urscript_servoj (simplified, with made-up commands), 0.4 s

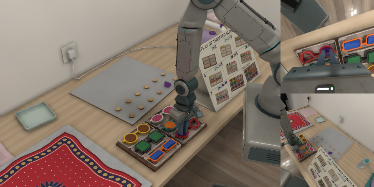R joints -6 45 0 135 31 0 15, 389 32 823, 0 0 -100, 64 77 0, 13. Torso joints 602. Base. Camera 284 1004 1719, 22 -78 -59, -97 -26 -2
servoj([-0.1018, 0.7804, -0.0044, 2.3595, 0.5338, 0.0057, 0.2584])
rq_move(225)
set_torso([0.602])
set_base([0.000, 0.000, 0.0000])

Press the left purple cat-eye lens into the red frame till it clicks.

servoj([-0.1143, 0.7225, -0.0386, 2.3772, 0.5164, 0.0510, 0.2450])
rq_move(226)
set_torso([0.600])
set_base([0.000, 0.000, 0.0001])
